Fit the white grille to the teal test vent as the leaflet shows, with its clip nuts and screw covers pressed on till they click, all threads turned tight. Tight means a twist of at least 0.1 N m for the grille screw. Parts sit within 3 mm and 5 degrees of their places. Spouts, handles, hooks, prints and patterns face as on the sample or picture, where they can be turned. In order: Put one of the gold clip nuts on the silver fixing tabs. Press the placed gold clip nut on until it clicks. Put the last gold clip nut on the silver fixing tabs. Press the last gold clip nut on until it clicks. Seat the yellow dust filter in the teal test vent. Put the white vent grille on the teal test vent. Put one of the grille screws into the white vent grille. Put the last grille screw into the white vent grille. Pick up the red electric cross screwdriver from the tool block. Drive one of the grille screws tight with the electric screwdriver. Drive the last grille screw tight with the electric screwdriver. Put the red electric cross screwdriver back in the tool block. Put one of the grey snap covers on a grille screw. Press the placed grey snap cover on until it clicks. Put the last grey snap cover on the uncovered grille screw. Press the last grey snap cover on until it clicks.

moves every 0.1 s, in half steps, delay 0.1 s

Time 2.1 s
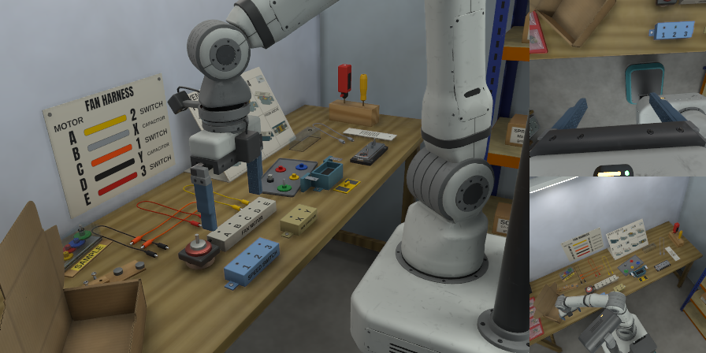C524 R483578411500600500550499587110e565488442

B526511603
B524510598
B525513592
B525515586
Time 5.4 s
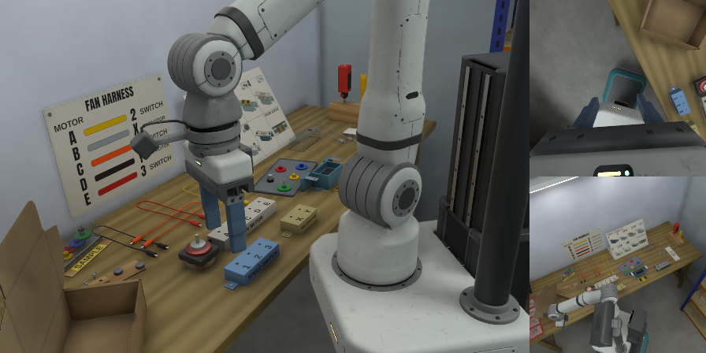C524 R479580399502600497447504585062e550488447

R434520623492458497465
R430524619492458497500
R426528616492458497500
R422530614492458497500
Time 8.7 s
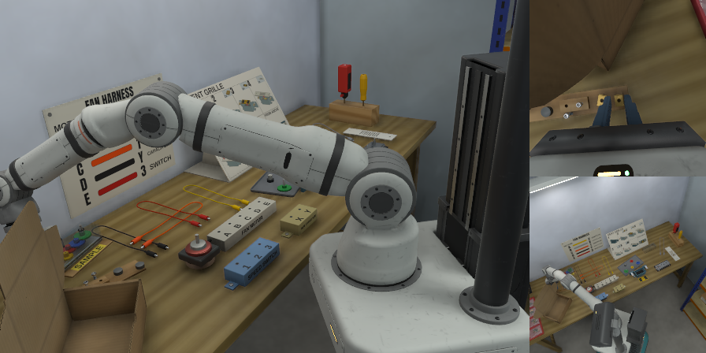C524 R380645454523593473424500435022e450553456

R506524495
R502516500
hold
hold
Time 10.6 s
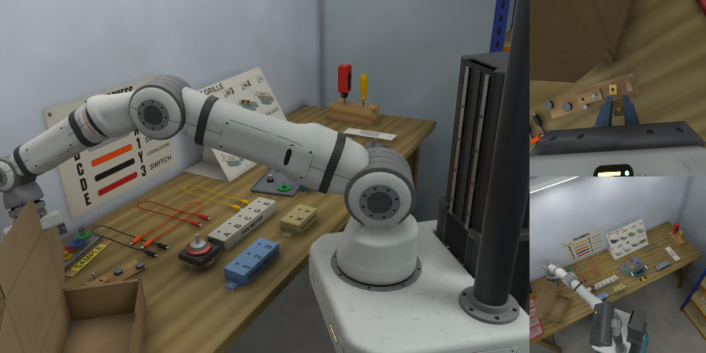C524 R381638464524594475411510455017e451551460

R557456587520578480500
R566464582520578478500
R572470580520578478500
R578474579522576478500
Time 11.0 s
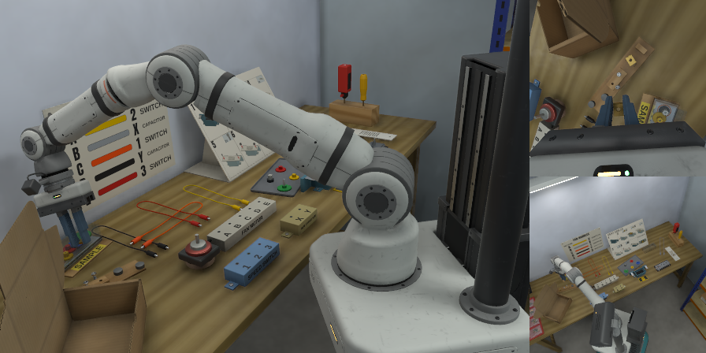C524 R392630481523594475404526510017e458540468

R580476577522576478500
R582480573522576478500
R584484573522578478500
R586484571522578480500
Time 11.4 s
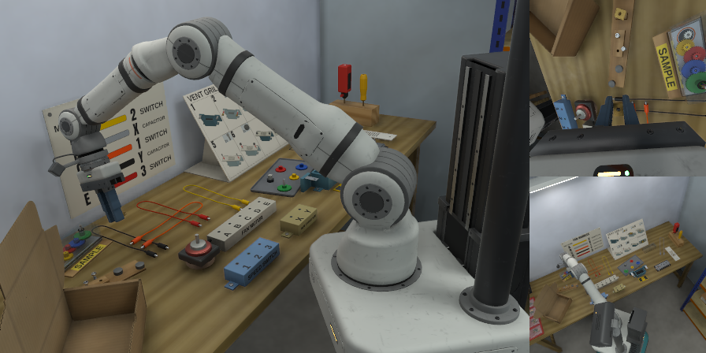C524 R409626497524594476428534561016e468530475

R587486569522578480500
R587488567522576480500
R589490568520576478500
R591492568522578480500
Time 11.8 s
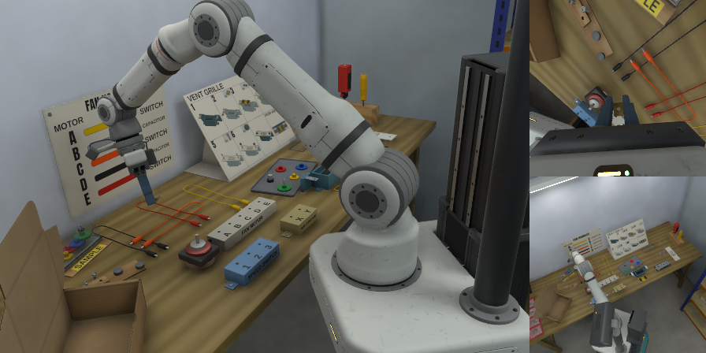C524 R426623511525594477476529593016e478522481

R591492568522578480500
R591494566522576480500
R591494566522576480500
R591496564524578480500
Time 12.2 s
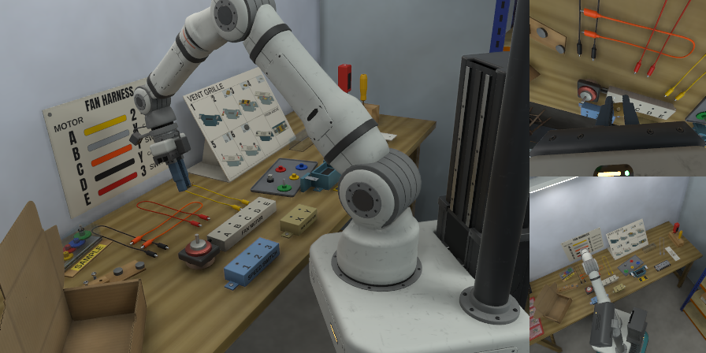C524 R445622524525594477532514594016e488517487

R593496562524578480500
R593500562524578480500
R591500564524576480500
R593502564524576480500
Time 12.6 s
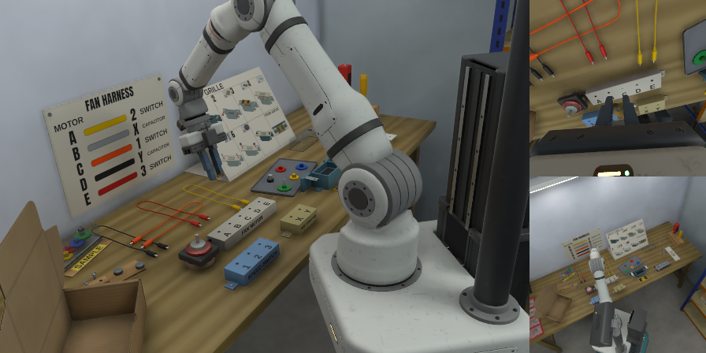C524 R464622537526594478577493563016e497514492

R593502562524578482500
R593502562524578482500
R593504562524578482500
R593506562524576482500
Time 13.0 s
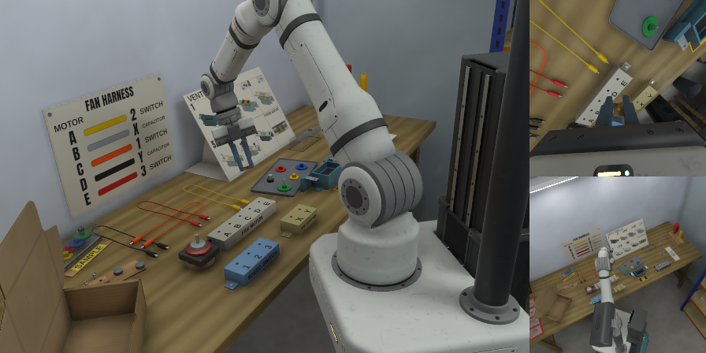C524 R483622549527594479596475512016e506513498

R593508560524576482500
R595508560524576482500
R593508560526578482500
R593510562526578482500
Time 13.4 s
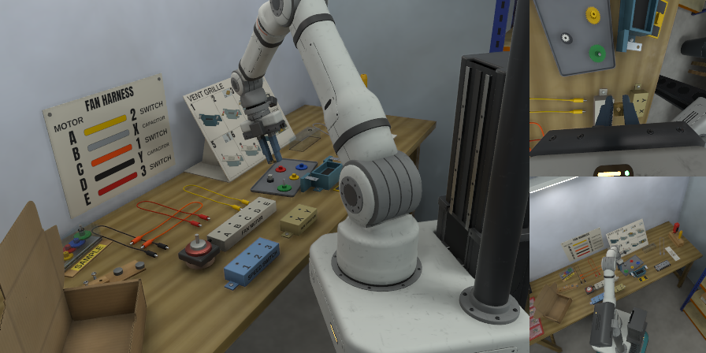C524 R502624562528594480584466457016e514514504

R593510562526578482500
R593514562524576482500
R593514560526576482500
R593516560526576482500
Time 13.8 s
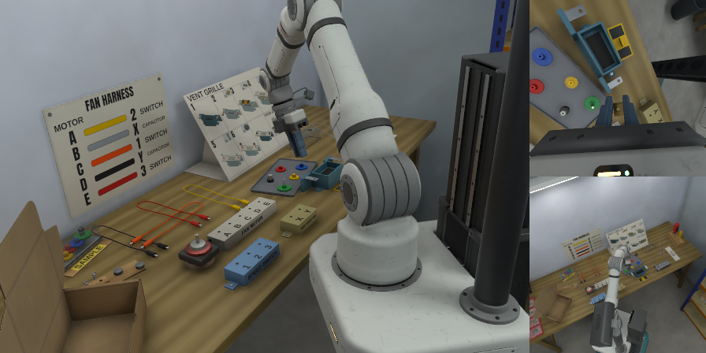C524 R521626574529594480544469416016e523518511

R591518560525578484500
R591522560525578484500
R591524562525578484500
R589528562525578484500
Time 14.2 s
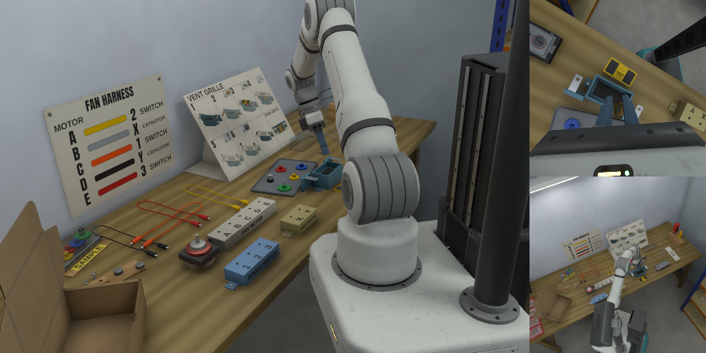C524 R540630586529594481489483402016e531524519

R585532559523572486500
R574532552517552489500
R557526541511530493500
R532516525
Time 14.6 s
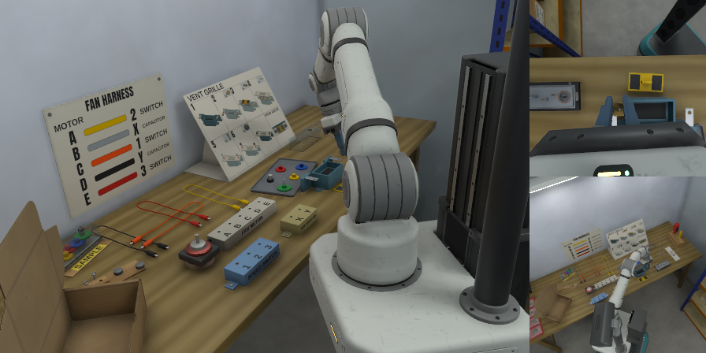C524 R556636598529594481447499415016e540535527

hold
hold
R498500500500500500500
R498500500
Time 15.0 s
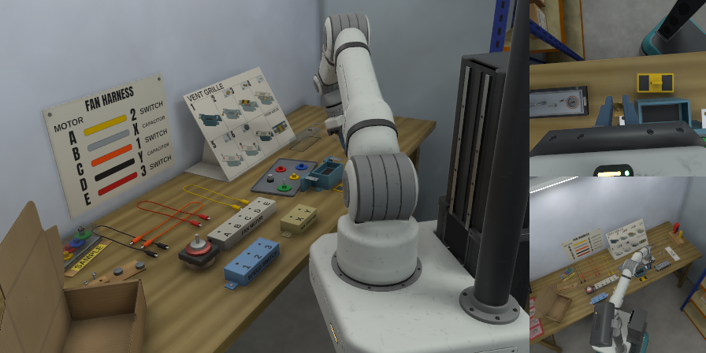C524 R559637600529594481445501416016e542538530

R498506496
R499514488500502500500
R499524484
R499526488500502500500
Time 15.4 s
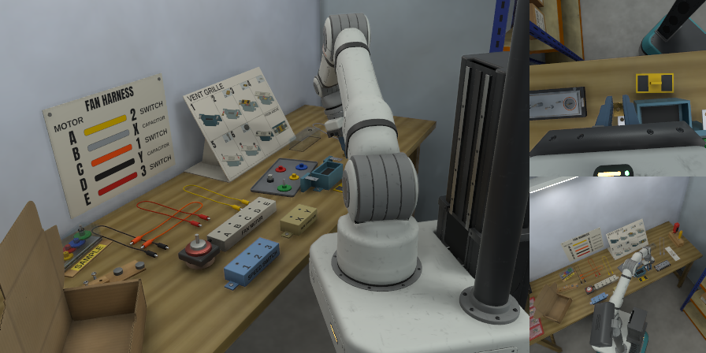C524 R558639598529594481444501417016e542538530

R496522498500502500500
R492512505
R487502509
R485498509
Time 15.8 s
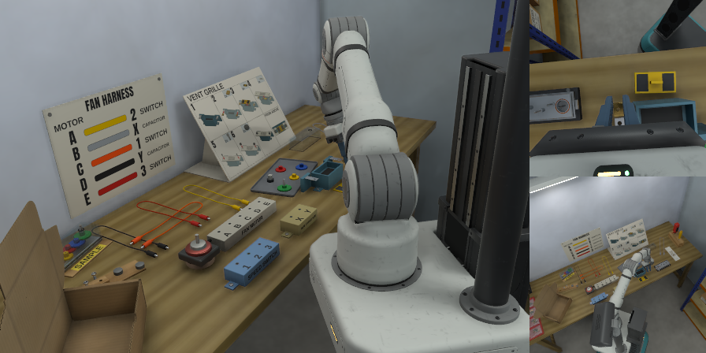C524 R557643598529594481443500418016e541540530

R487500507
hold
hold
R500500500
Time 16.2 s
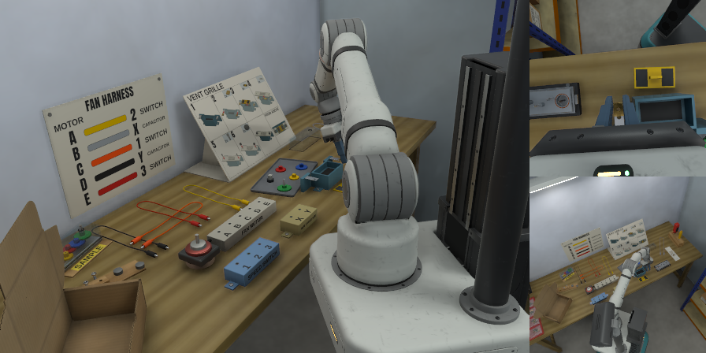C524 R555643599529594481443501418016e540541531

hold
R498500502
R492500505
R485500509500500500510
R487500507500500500505
hold
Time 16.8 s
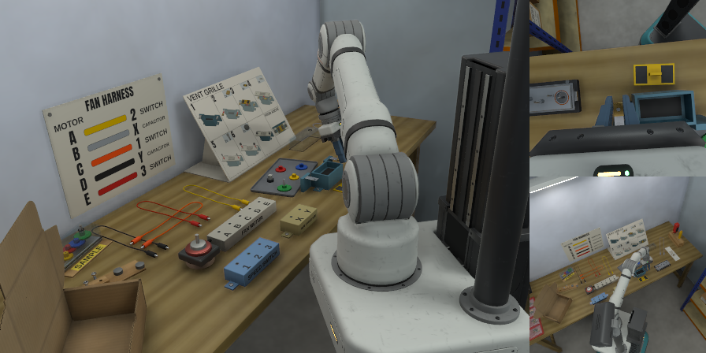C524 R554643600529594481443500418017e539542531

hold
R502500500502500502500
R508500497507500509500
R515502491514500519500
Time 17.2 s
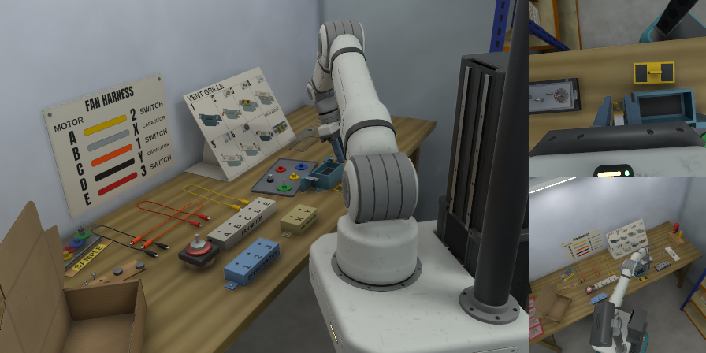C524 R553643600528594481443501418021e539542532

R515506491525500538500
R511506493530498547487
R508502497523500534500
hold
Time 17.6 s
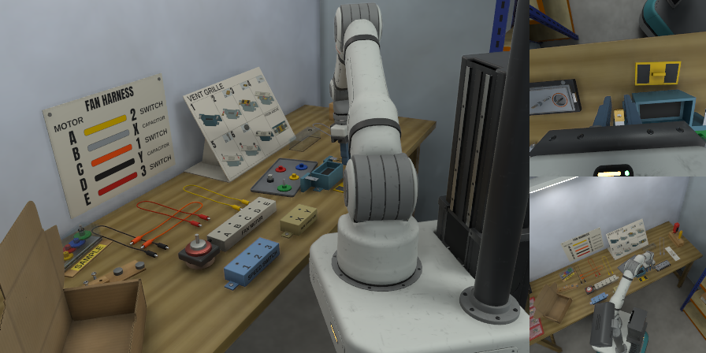C524 R556644599503600498444500417021e547533526

hold
hold
hold
R498498502
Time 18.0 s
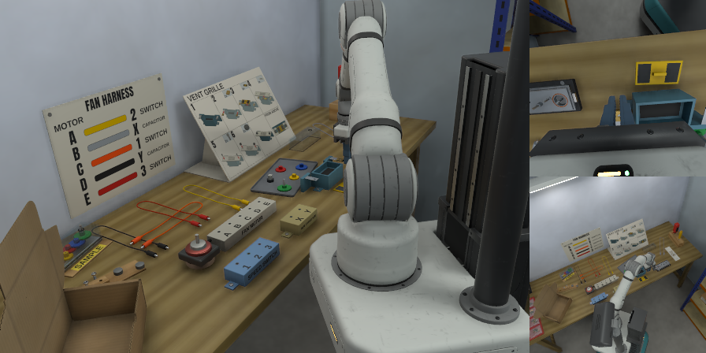C524 R556644599501600500443500418007e549531525

R492500505
R485500511
R481500512
R477500514
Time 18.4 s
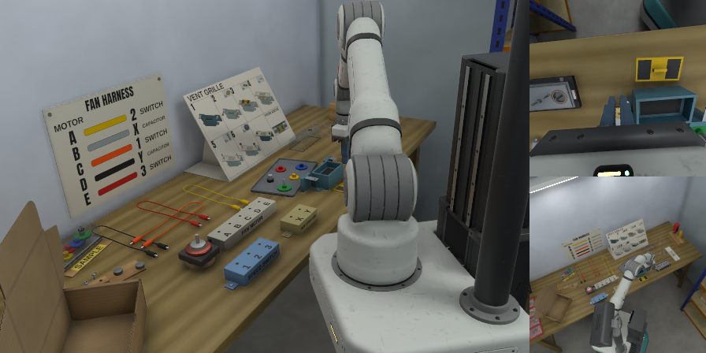C524 R554644600501600500443500418007e549532525

R473500516
R466500521
hold
R466502523
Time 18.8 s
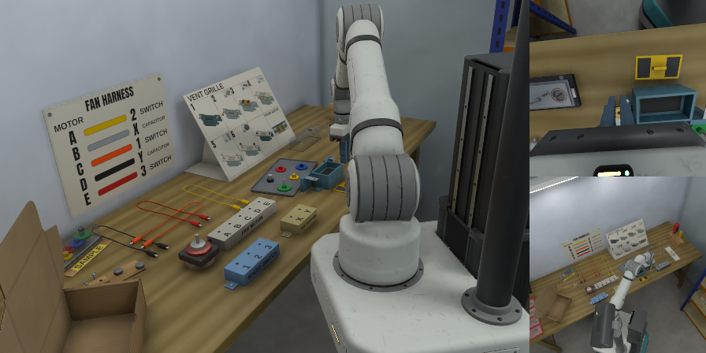C524 R554644601503600498443500418007e547533527

hold
hold
R485500509
R500496498
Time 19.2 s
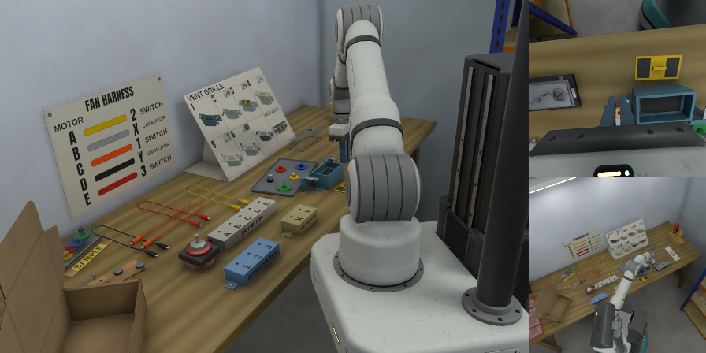C524 R554644601504600497443500418007e547534527

R504488496
R500474494503496506500
R478456480502482504500
R451442462500462502500
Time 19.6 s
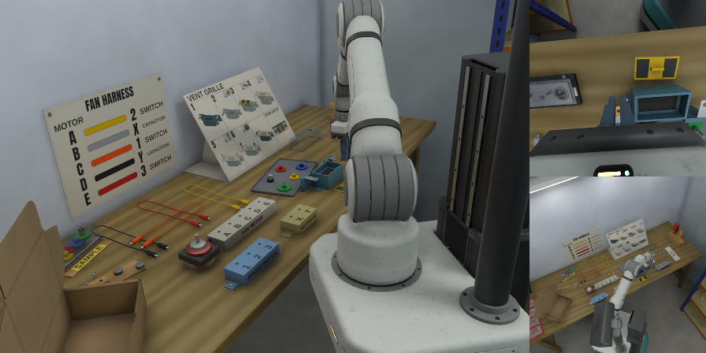C524 R554641600501600500445500416007e548531525

R430438446500442500500
R425446442500426500515
R419456439498418500500
R415462437498416500500
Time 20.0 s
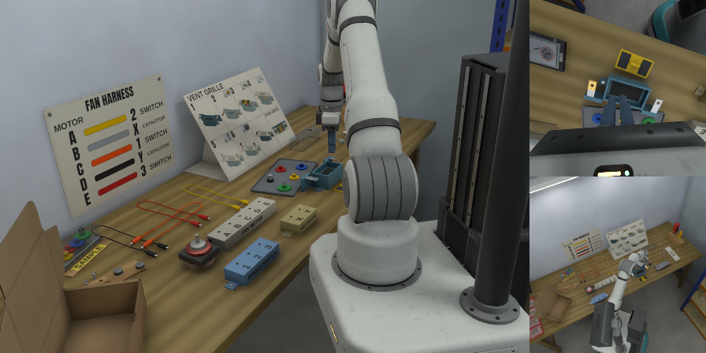C524 R540630589500600500485500401008e542519515

R415468435494416500500
R415474433492418499500
R415478433490418499500
R415480431488418499500
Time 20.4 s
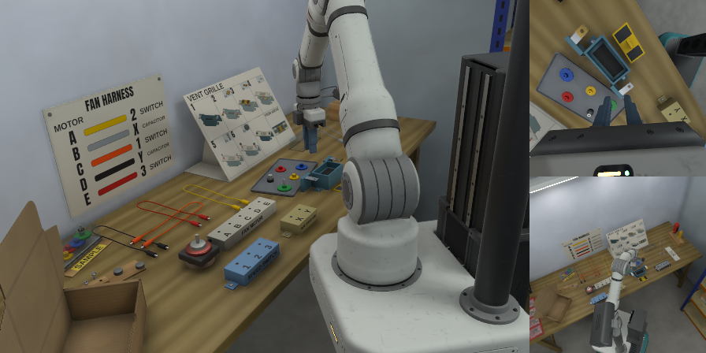C524 R523624576502600497542497409022e534510506

R415480431486418501500
R413484433486418501500
R413486433486418503500
R413488431486418505500
